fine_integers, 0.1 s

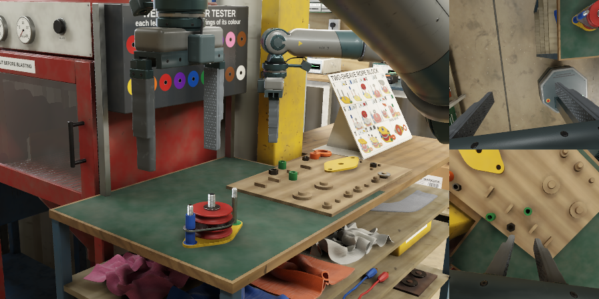R 689 -311 131, -1 -1 -100, -47 88 -1, 40. L 408 418 282, 0 0 -100, 0 -100 0, 128. Base. Camera -68 985 474, 56 -79 -25, -81 -58 2
68944,-31096,13115,7643,-30355,193,4028,40835,41794,28248,31398,8,-19,12800,0,0,0

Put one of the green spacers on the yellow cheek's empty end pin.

70622,-38314,11425,6190,-30745,119,4028,40843,41777,28250,31412,11,-2,12800,3,-17,1
